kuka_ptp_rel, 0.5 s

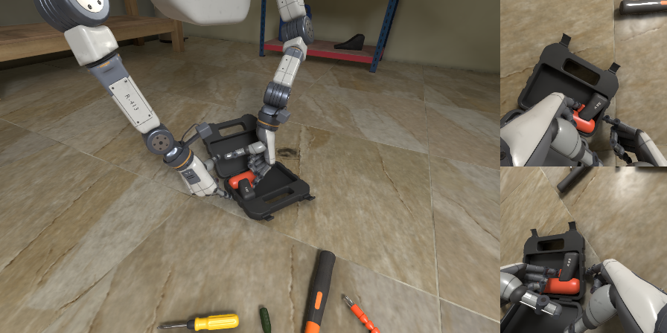R joints 46 41 -127 70 38 13 127, 273 -128 51, -32 80 -50, 70 -16 -70, 70, tips 15 -12 123, 15 102 125, 6 44 75, -10 40 66, -22 39 59. L joints 21 12 -69 70 38 -51 111, 296 -83 67, -29 -77 -57, -42 -43 80, 72, tips 15 12 123, 14 -106 124, 6 -44 74, -10 -40 66, -21 -39 60. Torso joints 17. Camera 763 -429 490, -64 51 -57, 61 79 2

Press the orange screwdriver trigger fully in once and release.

R: GRIP(56.0)
L: GRIP(56.6)
L: SET_index({index_x 1.1, index_y 1.6, index_z 0.3})
